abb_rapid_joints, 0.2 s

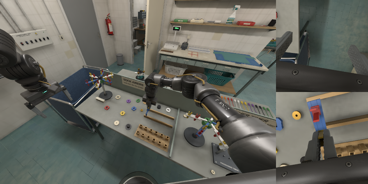R joints 82 11 -105 62 -72 0 -8, 606 -149 991, 1 0 -100, -50 -86 0, 8. L joints 134 47 -126 119 -75 24 -151, 449 354 1269, 0 0 -100, -81 59 0, 110. Torso joints 926. Base. Camera 132 -7 1627, 72 -7 -69, -10 -99 0
T_ROB_R: MoveAbsJ [81.8,11.0,-104.7,61.6,-71.6,0.0,-8.1], vmax, fine, tool0;
T_ROB_R: g_MoveTo 8.1;
T_ROB_L: MoveAbsJ [134.4,47.3,-126.2,118.9,-75.1,24.4,-150.8], vmax, fine, tool0;
T_ROB_L: g_MoveTo 110.0;
Set_torso [925.9];
Set_base [0.0,0.0,0.0];

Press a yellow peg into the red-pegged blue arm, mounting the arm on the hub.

T_ROB_R: MoveAbsJ [90.0,18.1,-109.7,76.7,-70.7,4.5,-4.6], vmax, fine, tool0;
T_ROB_R: g_MoveTo 0.1;
T_ROB_L: MoveAbsJ [134.5,47.2,-126.2,119.0,-75.1,24.5,-150.7], vmax, fine, tool0;
